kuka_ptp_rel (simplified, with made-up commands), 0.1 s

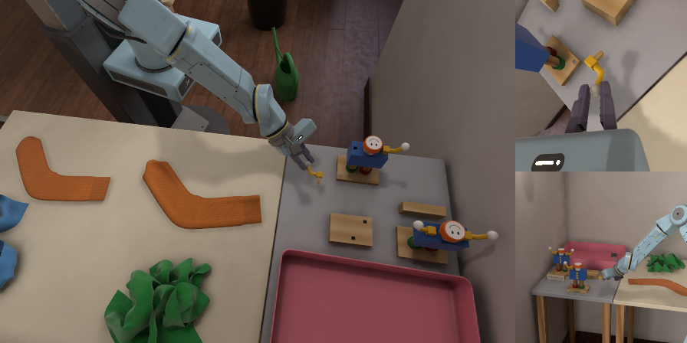R joints 49 52 38 107 42 -28 141, 658 -230 69, 70 -19 -69, -40 -90 -17, 16. Torso joints 460. Camera 713 -565 701, -22 38 -90, 91 40 -5

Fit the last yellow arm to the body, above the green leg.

PTP_REL {A1 -1.79, A2 -1.66, A3 -2.93, A4 -1.58, A5 3.66, A6 6.12, A7 -2.82}
GRIP(0.0)
